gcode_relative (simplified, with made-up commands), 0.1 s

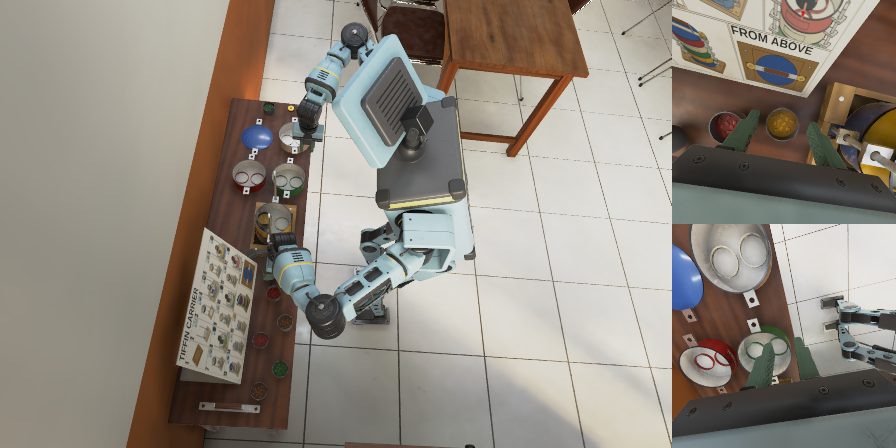R 400 -251 149, 0 0 -100, -100 0 0, 28. L 500 216 65, 26 1 -97, 0 -100 -1, 67. Base. Camera 383 841 1586, -7 -47 -88, -99 -4 10

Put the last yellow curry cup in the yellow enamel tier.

T2 G91 G1 X-0.7 Y-0.2 Z-5.0
